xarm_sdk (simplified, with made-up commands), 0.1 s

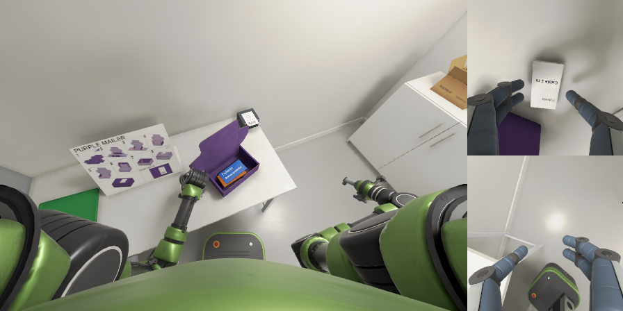R 352 -550 153, 35 -15 -93, -71 -68 -16, 54, tips 0 -36 145, 12 35 147, -12 35 147. L 388 208 41, -1 -2 -100, 46 89 -2, 65, tips 0 42 146, 12 -41 147, -12 -41 146. Base. Head 0 60. Camera 99 -1 906, 50 0 -87, 0 -100 0
right.set_servo_cartesian([351.7, -549.9, 152.8, -170.0, -20.0, -49.8])
right.set_gripper_position(365)
right.move_thumb(0.0, -36.0, 145.2)
right.move_index(11.5, 35.3, 146.6)
right.move_middle(-11.5, 35.1, 146.6)
left.set_servo_cartesian([388.0, 207.9, 41.5, -178.9, -0.2, 152.8])
left.set_gripper_position(440)
left.move_thumb(0.0, 41.6, 145.6)
left.move_index(11.5, -40.6, 146.8)
left.move_middle(-11.5, -40.7, 146.4)
base.move(0.0, 0.0, 0.0)
head.move(-0.1, 59.9)

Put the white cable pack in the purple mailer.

right.set_servo_cartesian([351.8, -549.9, 152.8, -170.1, -20.0, -49.8])
right.set_gripper_position(366)
right.move_thumb(0.0, -36.2, 145.2)
right.move_index(11.5, 35.1, 146.7)
right.move_middle(-11.5, 35.7, 146.7)
left.set_servo_cartesian([387.9, 208.4, 16.1, -179.2, -0.3, 152.7])
left.set_gripper_position(441)
left.move_thumb(0.0, 41.2, 145.5)
left.move_middle(-11.5, -41.1, 146.4)
